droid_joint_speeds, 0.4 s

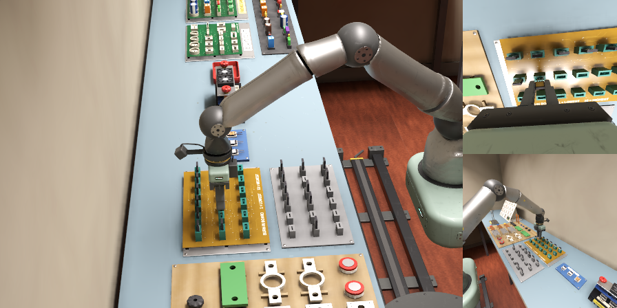R joints -17 44 -9 78 7 59 6, 643 122 882, 0 0 -100, 1 -100 0, 19. Torso joints 463. Base. Camera 632 1659 1984, -1 -85 -53, -100 4 -4

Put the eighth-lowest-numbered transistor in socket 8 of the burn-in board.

[0.00, 0.05, 0.01, 0.03, 0.01, -0.08, 0.00, 1.00, 0.000, 0.000, 0.000, 0.000]
